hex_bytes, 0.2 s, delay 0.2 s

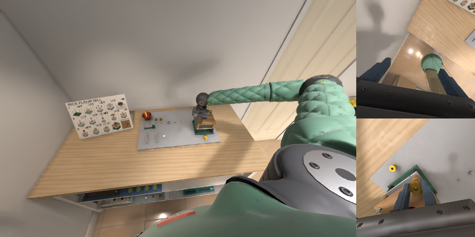R 159 656 620, 0 100 0, -94 0 34, 27. L -731 179 148, 0 100 0, 90 0 44, 110. Base. Head -26 45. Camera 811, 0 71 71, 100 0 0

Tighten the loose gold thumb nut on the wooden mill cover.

8008008007FB802D4BFFF800800800800800800000800800800800800
